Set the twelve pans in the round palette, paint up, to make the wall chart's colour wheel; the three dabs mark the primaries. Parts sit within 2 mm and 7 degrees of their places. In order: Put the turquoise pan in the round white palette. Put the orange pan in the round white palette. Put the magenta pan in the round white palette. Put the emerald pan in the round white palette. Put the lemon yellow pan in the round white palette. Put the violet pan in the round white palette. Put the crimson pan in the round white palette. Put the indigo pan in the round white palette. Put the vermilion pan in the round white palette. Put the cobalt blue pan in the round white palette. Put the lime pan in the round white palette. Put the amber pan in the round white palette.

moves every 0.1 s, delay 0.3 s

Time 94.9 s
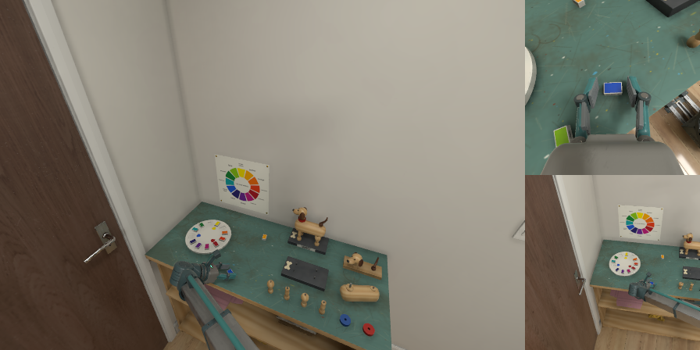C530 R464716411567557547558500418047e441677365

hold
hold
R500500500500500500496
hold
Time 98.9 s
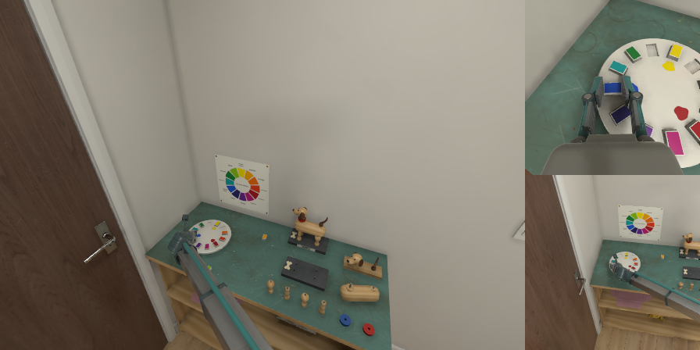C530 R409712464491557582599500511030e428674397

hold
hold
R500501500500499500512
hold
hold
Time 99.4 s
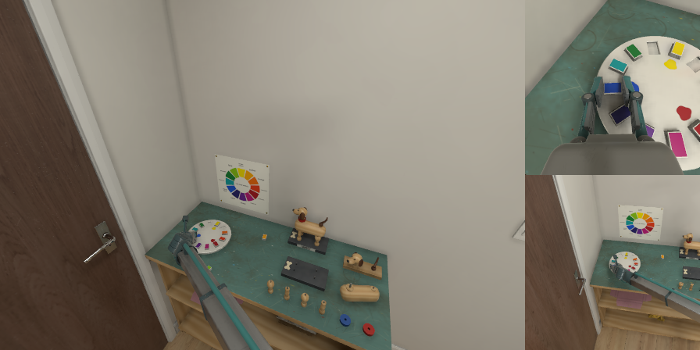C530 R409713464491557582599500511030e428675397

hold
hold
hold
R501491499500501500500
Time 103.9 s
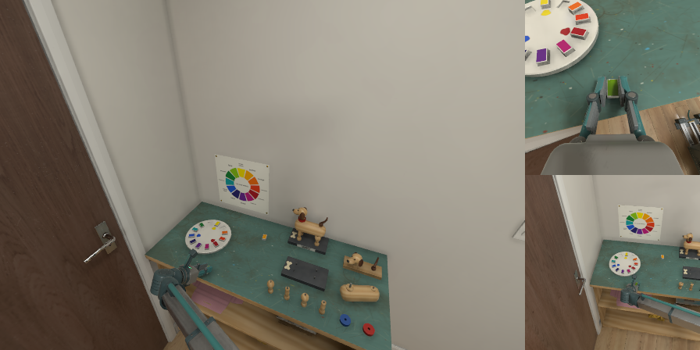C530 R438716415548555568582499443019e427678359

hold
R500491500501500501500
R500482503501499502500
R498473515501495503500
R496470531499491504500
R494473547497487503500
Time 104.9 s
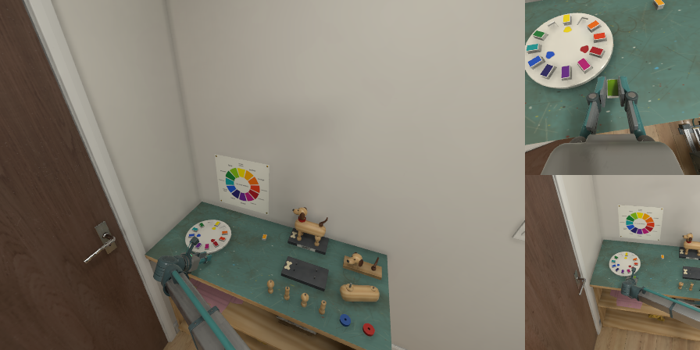C530 R437705428537559572588502453019e431666368

R490494569500479501500
R490497569501479500500
R489499569502479500500
R490503568504480499500
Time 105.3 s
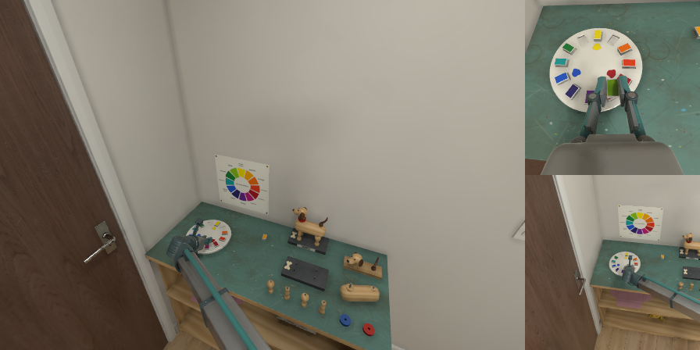C530 R433702450519561577596503474019e437663386

R489506567505480498500
R491511562505482498500
R491515554505485498500
R494519538503489498500
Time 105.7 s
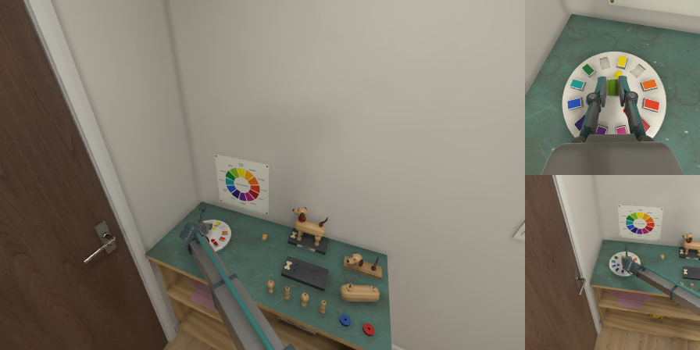C530 R430702472502558581600502496019e442664404

R496520523
R499515510
R500509504
R500503501500499500500
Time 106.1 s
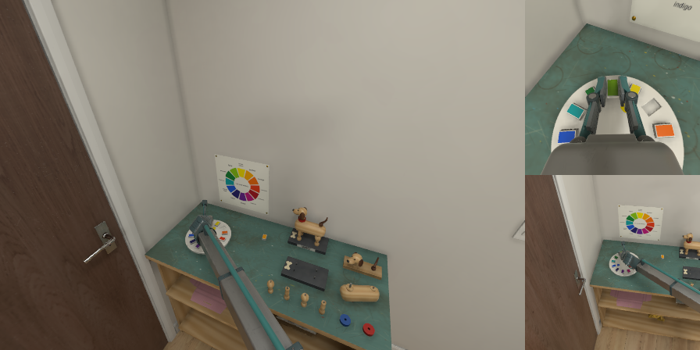C530 R428707486492555583600500510019e444671417

hold
hold
hold
R499504500499500500500
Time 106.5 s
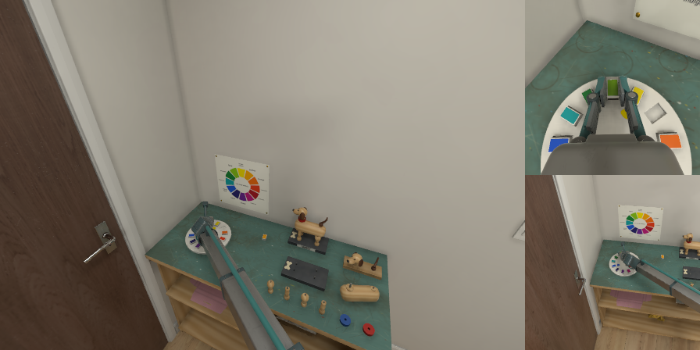C530 R428709487491555583599500511019e445673418

R499507500
R499509500
R499509500
R500508500
R500507500
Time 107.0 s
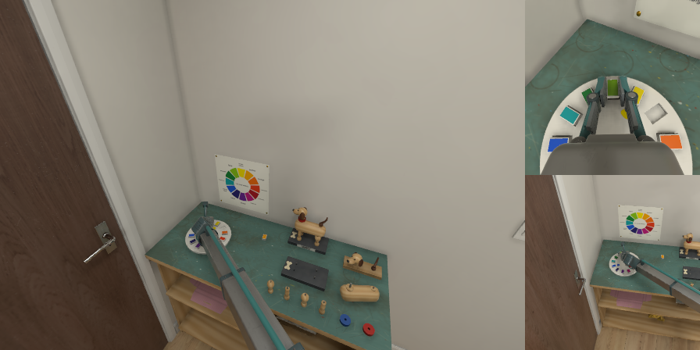C530 R427711487491556583599500511019e444674419

hold
hold
hold
hold
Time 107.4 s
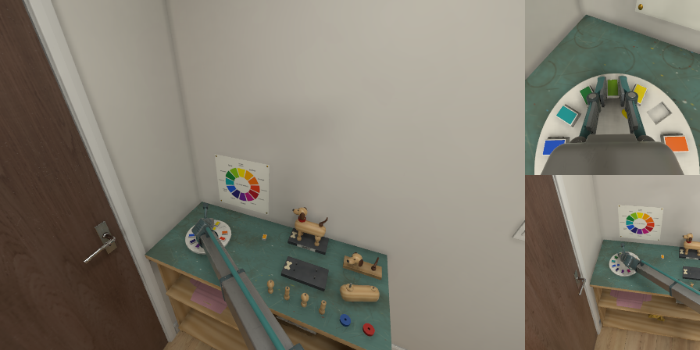C530 R427713487491556583599500511019e444676419

hold
R500501500500500500512
hold
hold
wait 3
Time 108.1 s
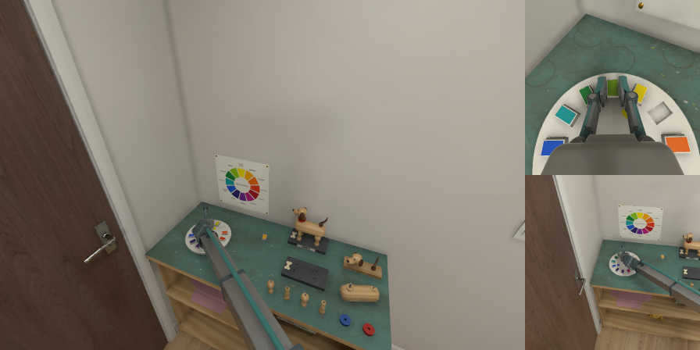C530 R427714487491556583599500511023e444676419

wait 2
R502492499
R506484496501501500500
R520479488501503501500
R534478480501505501505
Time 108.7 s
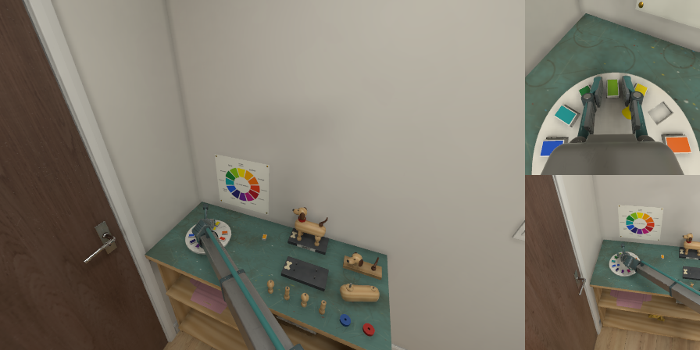C530 R427713487491556583599500511031e444676419

R547481473500506501500
R554484468500507500500
R558487466500508500500
R560489465500508500500
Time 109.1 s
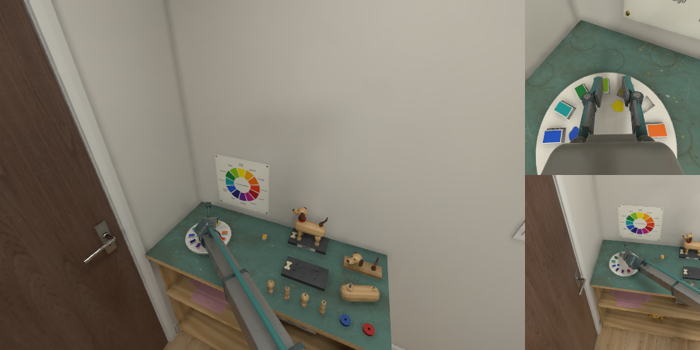C530 R436707482494555583600500507032e451670413

R560490465499508500500
R560491465499509500500
R560492465499509500500
R560493465499509499500
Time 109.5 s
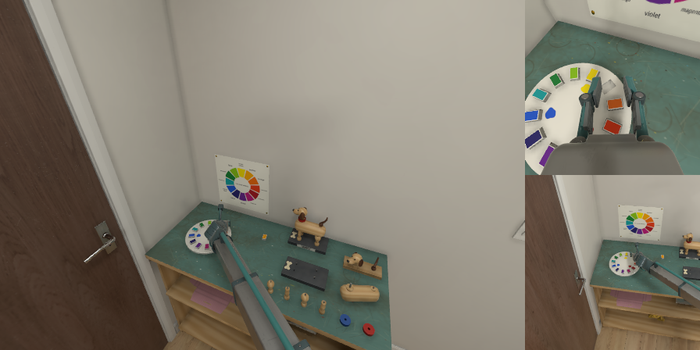C530 R455703471501555583600501499036e465666401

R560493465499509499500
R560493466499509499500
R556494468500509500500
R550495471500508500500
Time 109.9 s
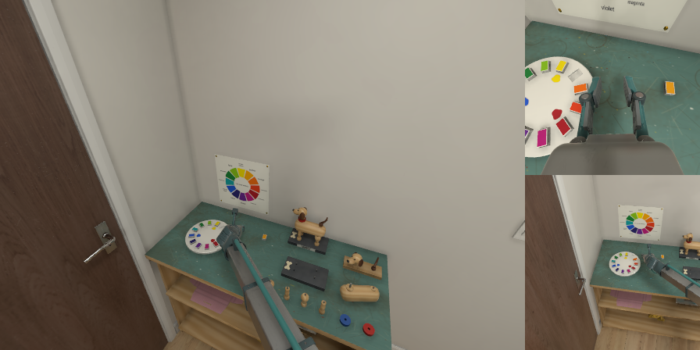C530 R474700459509556582599500489036e479663390

R540497477500507500500
R530498482499505500500
R518499489
R509499495500502499500
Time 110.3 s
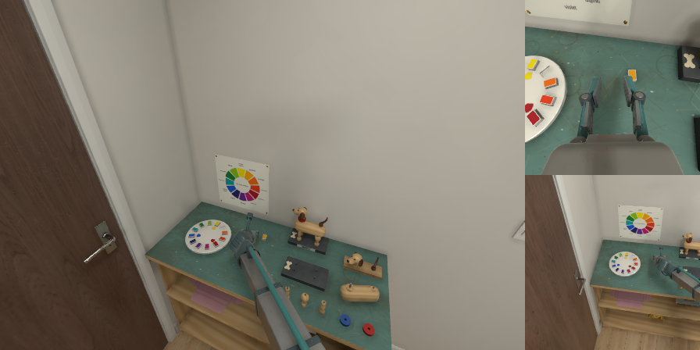C530 R491698450516556581598500480036e491661381

hold
hold
R500500500
hold
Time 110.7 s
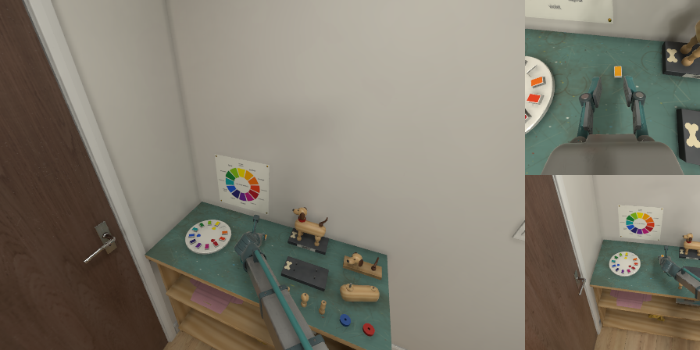C530 R496698447519556580597500477036e493661378

B504500500
B517500500
B532500500
B542500500
B540500500
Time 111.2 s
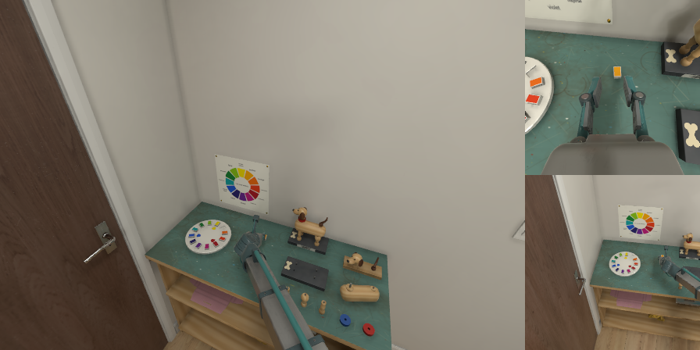C530 R496698448519556581597499477036e494661380

B527499500
hold
hold
R499498498500500500500
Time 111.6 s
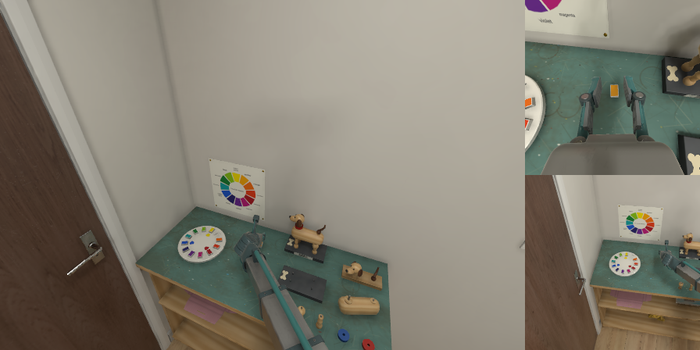C530 R495701452520556580597499476036e492663383

hold
hold
R500500500
hold
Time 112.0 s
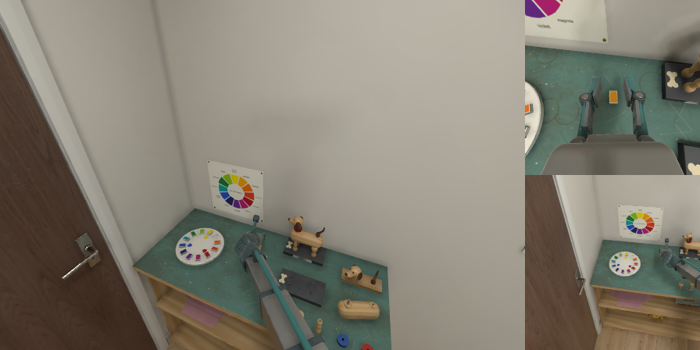C531 R497701448520556580597499477036e494664379

hold
R500503500
R500507500501500501500
R500517501
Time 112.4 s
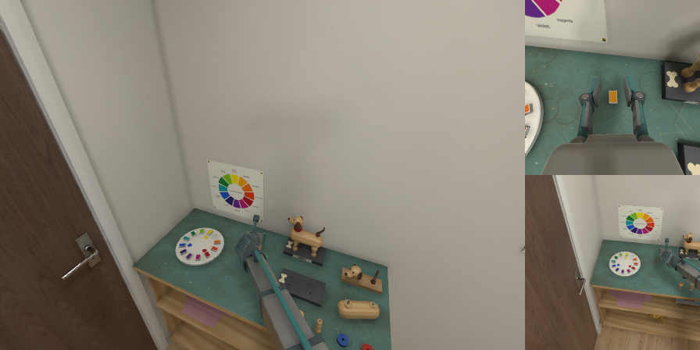C531 R497701448520556580597500477036e494664379

R500525501
R500527501500500500500
R500524501
R500515500
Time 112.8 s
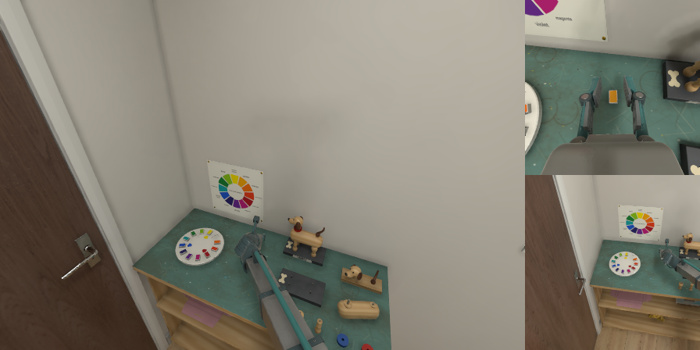C530 R493699447518556581597501478036e491663379

hold
hold
hold
hold
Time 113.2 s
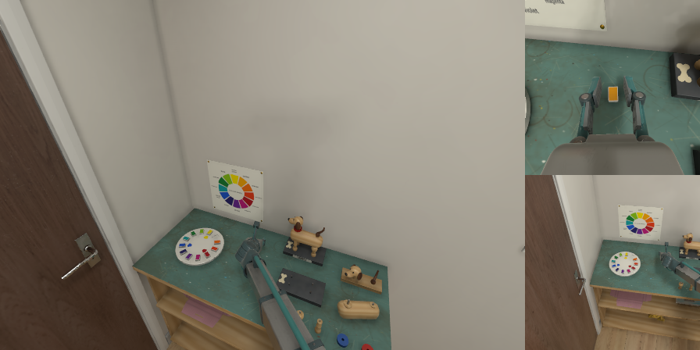C530 R493706448518556581597500478036e491669379

R499508500499500500500
R499516500
R499520500
R499519500
R500513500
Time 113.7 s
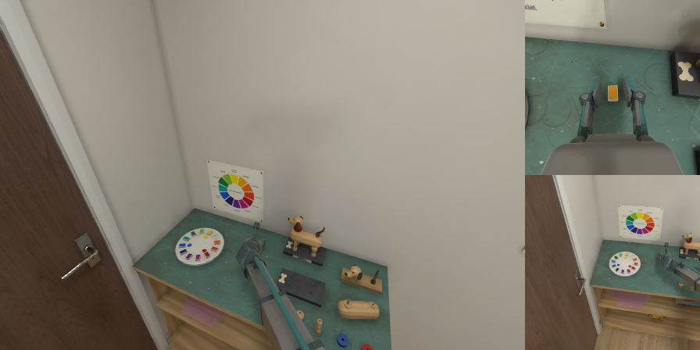C530 R493708448518556581597500478036e491670379

R500509500
R500505500
hold
hold
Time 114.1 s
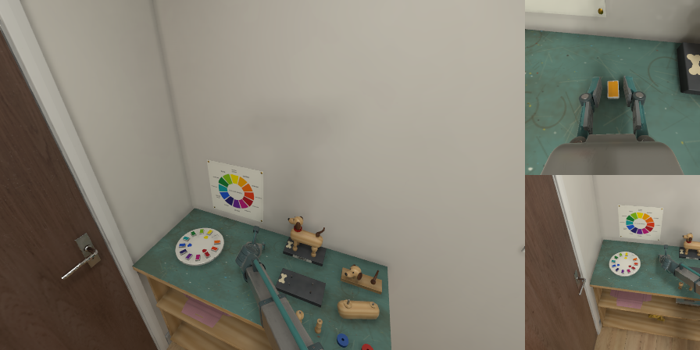C530 R492714448518556580597500478036e490674379

R500500500500500500480
hold
hold
hold
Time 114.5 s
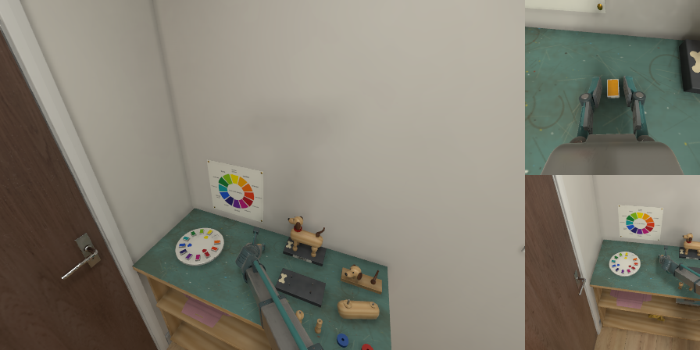C531 R495718445519557580597500477036e492679377

hold
hold
hold
R500500500500500500496
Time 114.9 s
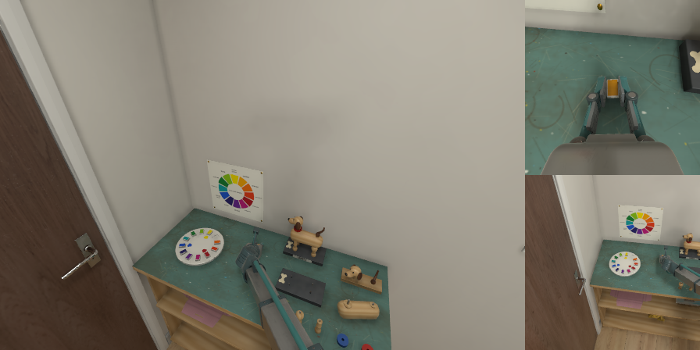C531 R495718445519557580597500476019e492679377

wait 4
R500491500501500500500
R497482501502501501500
R485472504502505501500
R471468508501509502500
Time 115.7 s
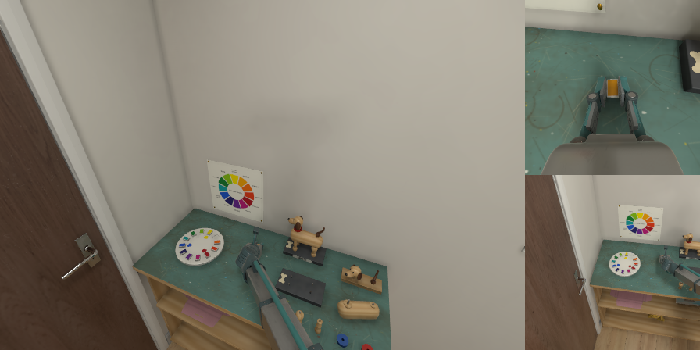C531 R495718445519557580597500476019e492679377

R455471512500514503500
R444476515499518503500
R438483517498520503500
R435489518498522502500
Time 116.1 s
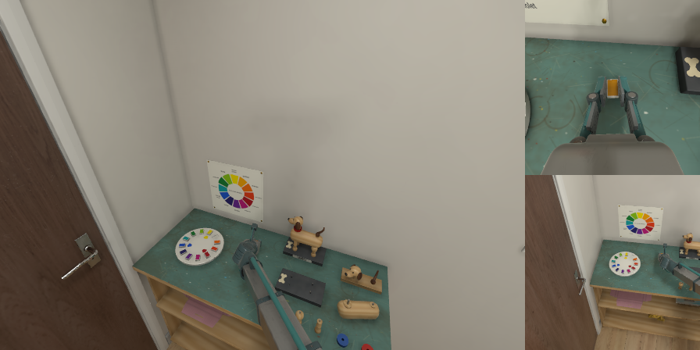C531 R489710447523556580596502471019e483671379

R435493518498523501500
R435497518499523500500
R436501517499524499500
R437505517500523498500
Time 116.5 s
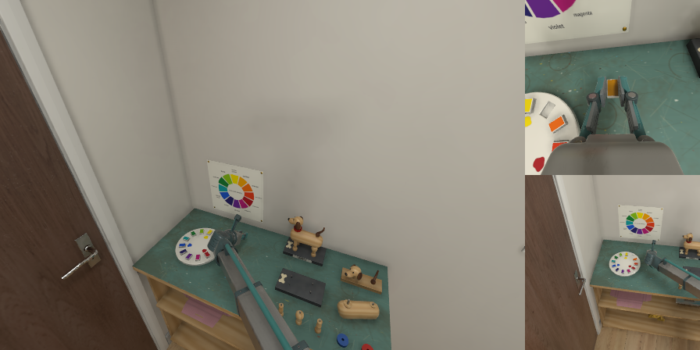C531 R470705452538558572587504451019e456667391

R443510516500522497500
R450515513500519497500
R465519509499514497500
R479520506
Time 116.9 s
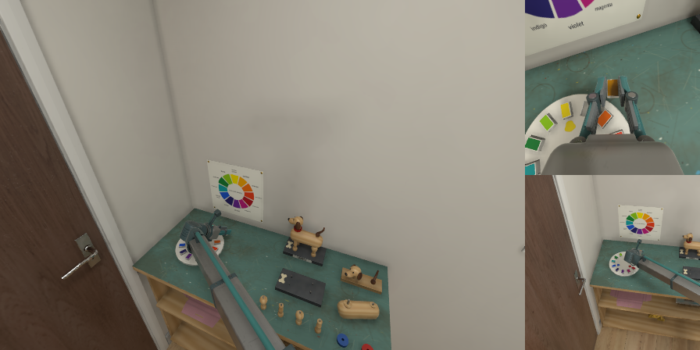C531 R450705458556558559571503430019e428668405

R491515503499504499500
hold
hold
hold
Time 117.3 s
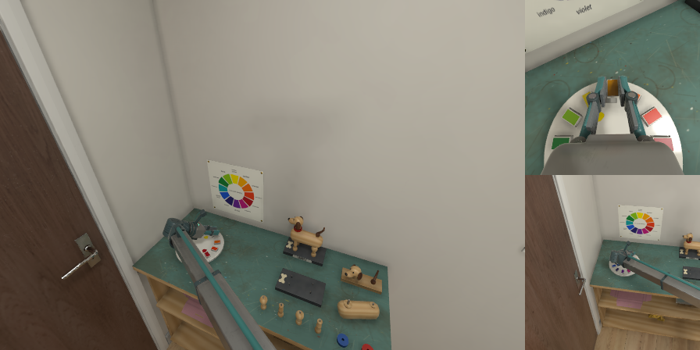C530 R436707463566556550561500420019e413670415

R500501500
hold
hold
R500503500
R500506499
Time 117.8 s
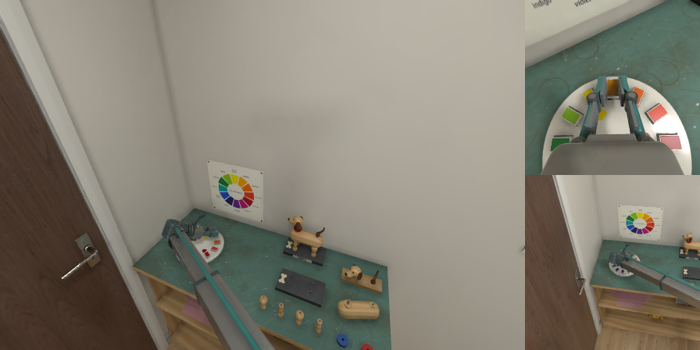C531 R438712461567557549559500419019e414675413

R500509499
R500509500
R500508500
R500506500
hold
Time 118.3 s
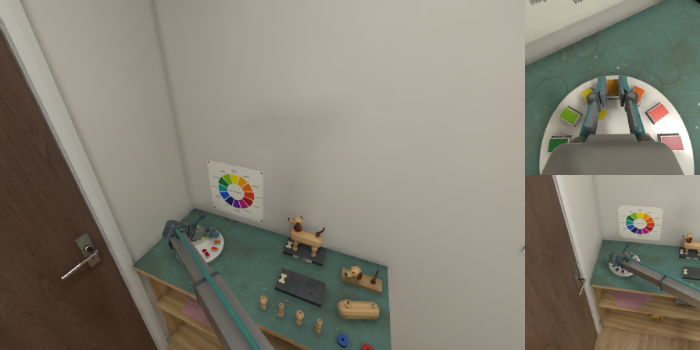C531 R438714461567557549559500419019e414677413

hold
hold
R500501500499500499512
hold
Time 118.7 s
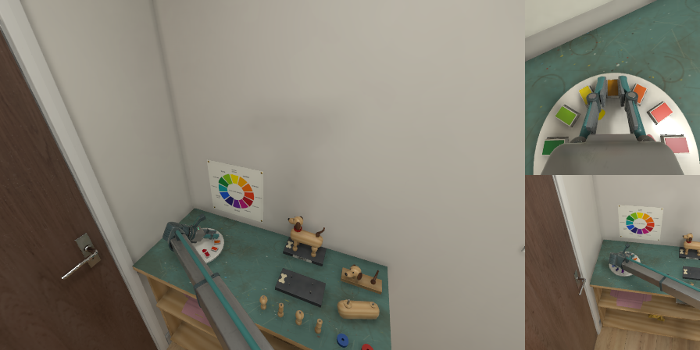C530 R436712463566556550560500420019e412675415

hold
R500499500500500500500
R500499500
hold
R500496500
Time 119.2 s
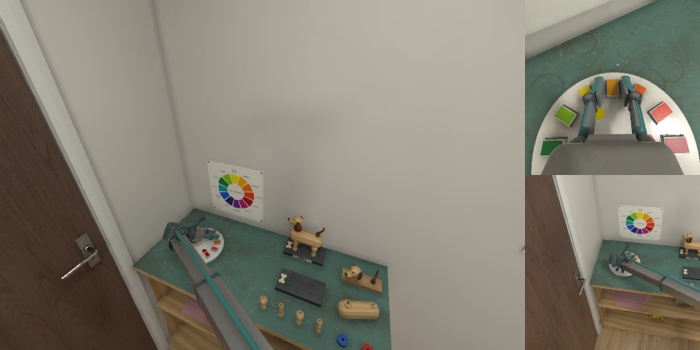C530 R436712463566556549560499420031e412675415

R499488500501500501500
R495478494502500501500
R488470483
R479466471501500501500
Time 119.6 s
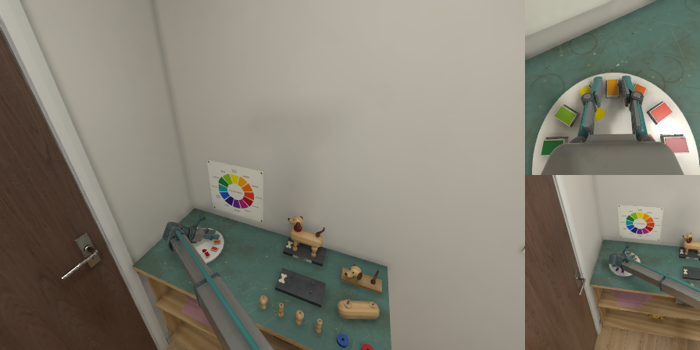C530 R436712463566556549560499420031e412674415

R472466462
R467468457
R464471453
R463473452
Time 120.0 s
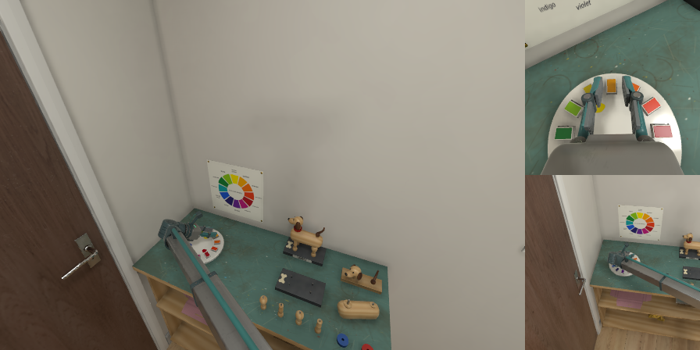C531 R434706455566556549559502419031e410668406

R462474451
R463475451499500499500
R463477451
R464479453
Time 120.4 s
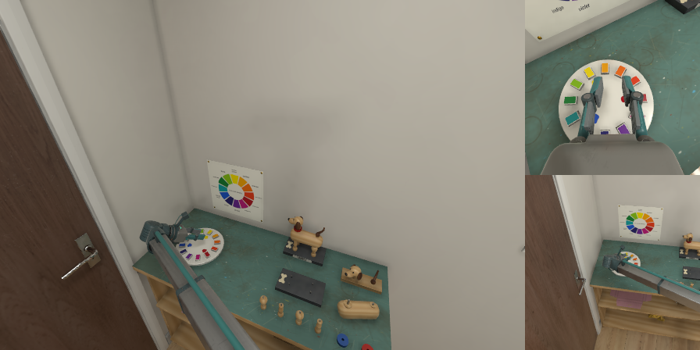C530 R420693442565557550560502420031e398656393

R467481457
R472484463499500499500
R478488471
R485492481
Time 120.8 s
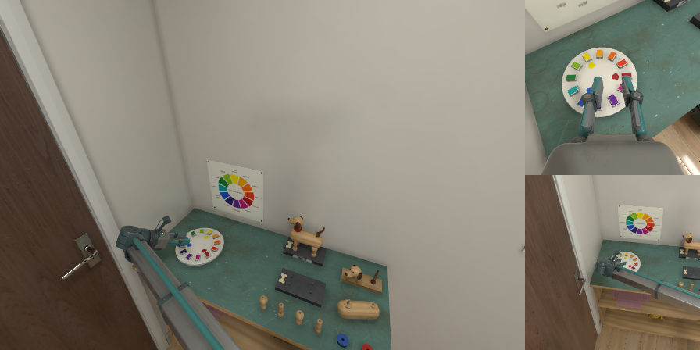C530 R408685427566556550560501420031e388650380

R492496489
hold
hold
hold
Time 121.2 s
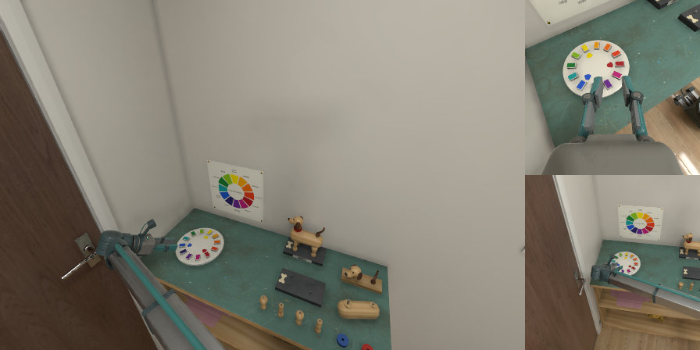C530 R401681418566556550560500420031e382647373

hold
hold
hold
hold
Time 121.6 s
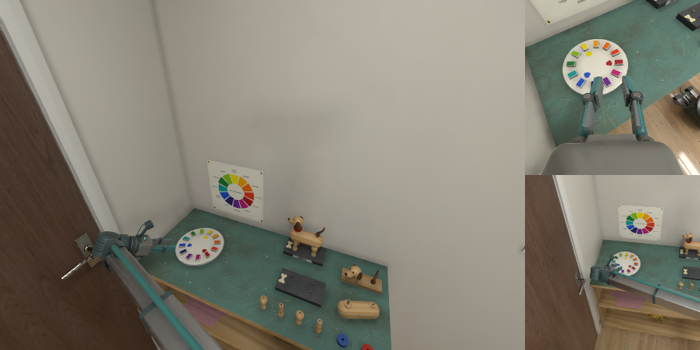C531 R403685415567556549559500420031e383651371

hold
hold
hold
hold
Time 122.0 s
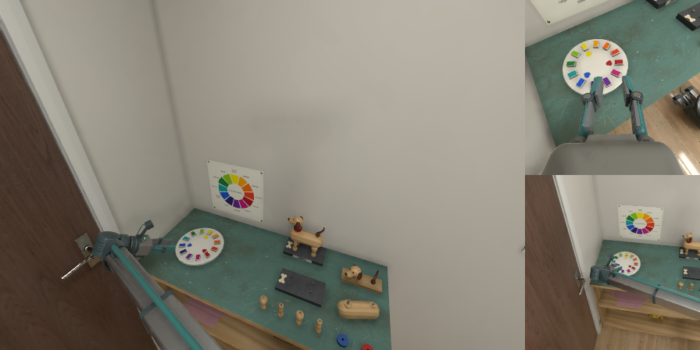C531 R403685415567556549559499420031e383651371

hold
hold
hold
hold
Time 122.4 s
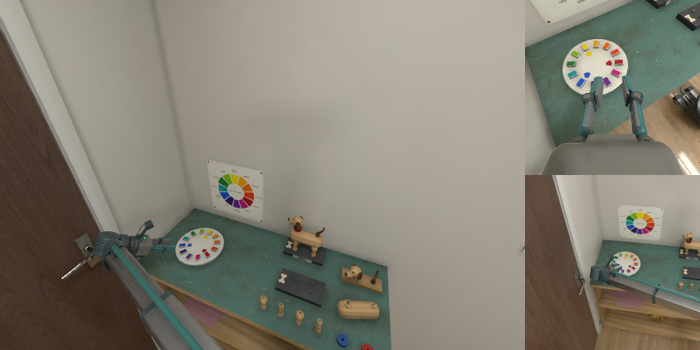C531 R403685415567556549559499420031e383651371

done
